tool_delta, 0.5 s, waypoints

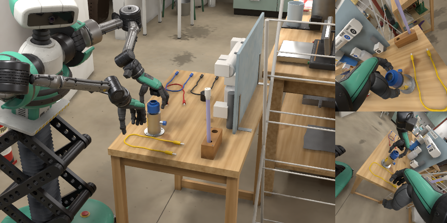R -150 842 1504, 0 100 -1, 44 1 90, 59, tips 15 10 124, 21 84 125, 4 84 125, -12 85 122, -27 84 111. L -73 873 1731, 0 100 -2, -100 0 2, 63, tips 15 -8 124, 23 -85 126, 6 -87 125, -10 -40 61, -22 -40 56. Base. Camera 1760, -1 46 89, 100 2 0

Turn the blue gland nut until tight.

R500500500500500500499t500500500i500500500m500500500r500500500l499504499 L499500501501499373498t500500500i500500500m500502500r500500504l500500503 B500500500
